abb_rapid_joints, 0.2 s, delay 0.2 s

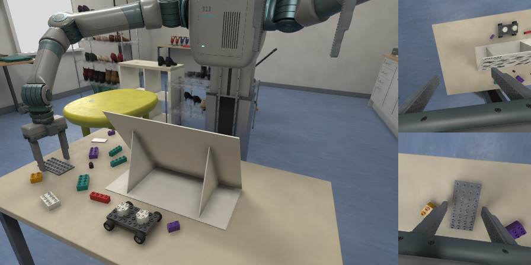R joints 75 58 -112 85 84 -55 -55, 565 -478 763, 0 0 -100, -100 7 0, 82. L joints 114 50 -95 108 109 -98 58, 551 285 1216, 0 0 -100, 0 -100 0, 128. Torso joints 782. Base. Camera 1050 301 1249, -84 -34 -42, -39 92 3
T_ROB_R: MoveAbsJ [75.0,58.2,-112.1,85.0,83.8,-54.7,-55.3], vmax, fine, tool0;
T_ROB_R: g_MoveTo 82.4;
T_ROB_L: MoveAbsJ [114.0,50.5,-94.7,107.5,108.6,-98.5,57.8], vmax, fine, tool0;
T_ROB_L: g_MoveTo 128.0;
Set_torso [782.3];
Set_base [0.0,0.0,0.0];

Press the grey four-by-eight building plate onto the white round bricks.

T_ROB_R: MoveAbsJ [74.1,57.6,-112.0,84.1,83.8,-54.0,-55.6], vmax, fine, tool0;
T_ROB_L: MoveAbsJ [114.0,50.5,-94.7,107.6,108.7,-98.5,57.9], vmax, fine, tool0;
Set_base [0.0,0.1,0.0];
